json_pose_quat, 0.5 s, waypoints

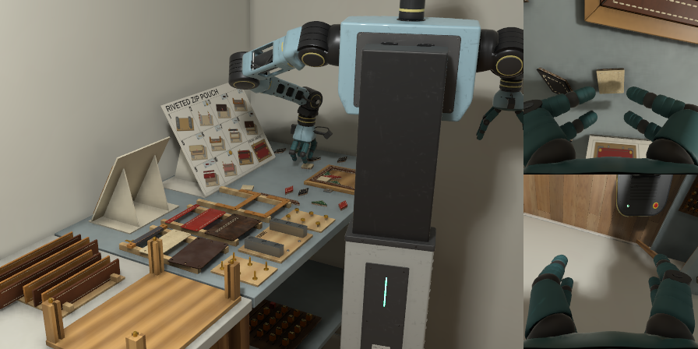R 304 -275 195, 0 0 -100, 0 100 0, 112, tips 19 -66 131, 19 66 131, -19 66 131, -19 -66 131. L 421 339 18, 1 9 -100, -99 12 0, 34, tips 19 25 111, 19 -25 111, -19 -25 111, -19 25 111. Base. Camera -1571 -73 739, 90 25 -35, 27 -96 0
{"right": {"position": [0.304, -0.275, 0.195], "rotation": [0.001, 0.000, -1.000, 0.000], "gripper": 0.112, "thumb": [0.019, -0.066, 0.131], "index": [0.019, 0.066, 0.131], "middle": [-0.019, 0.066, 0.131], "ring": [-0.019, -0.066, 0.131]}, "left": {"position": [0.421, 0.339, 0.018], "rotation": [0.033, -0.664, 0.746, 0.031], "gripper": 0.034, "thumb": [0.019, 0.025, 0.111], "index": [0.019, -0.025, 0.111], "middle": [-0.019, -0.025, 0.111], "ring": [-0.019, 0.025, 0.111]}, "base": [0.000, 0.000, 0.000]}

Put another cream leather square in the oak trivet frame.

{"left": {"position": [0.420, 0.340, 0.000], "rotation": [0.036, -0.685, 0.727, 0.030], "thumb": [0.019, 0.026, 0.110], "index": [0.019, -0.025, 0.110], "middle": [-0.019, -0.026, 0.110], "ring": [-0.019, 0.026, 0.110]}}
